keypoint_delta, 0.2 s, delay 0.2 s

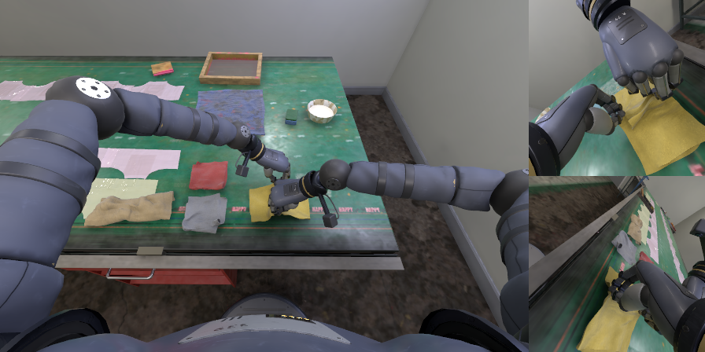R 49 594 290, -5 99 10, -100 -5 -1, 0, tips 16 47 121, 23 53 125, 5 47 123, -11 43 56, -22 42 50. L 42 594 390, 6 100 -4, -100 6 2, 0, tips 15 -47 121, 24 -52 124, 6 -50 124, -10 -43 56, -22 -42 51. Base. Head 0 55. Camera 1500, 0 82 57, 100 0 0

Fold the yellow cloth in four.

R498482500t501510495i498491496m500496497r500500500l500500500 L504483500t502489495i498508497m499507496r500500500l500500500
